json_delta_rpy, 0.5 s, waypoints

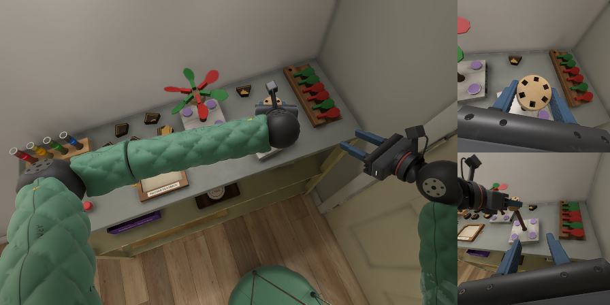R 569 -138 1101, 72 51 -47, 58 -81 0, 47. L 720 53 1056, 76 -4 -64, -6 -100 0, 56. Base. Camera 280 160 1696, 41 4 -91, -2 -100 -5

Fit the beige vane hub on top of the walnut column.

{"right": {"position": {"x": 2.6, "y": -0.4, "z": 0.2}}, "left": {"position": {"x": 3.3, "y": 1.3, "z": 1.6}, "rotation": {"roll": 0.1, "pitch": 2.3, "yaw": 0.1}, "grip": 0.43}}
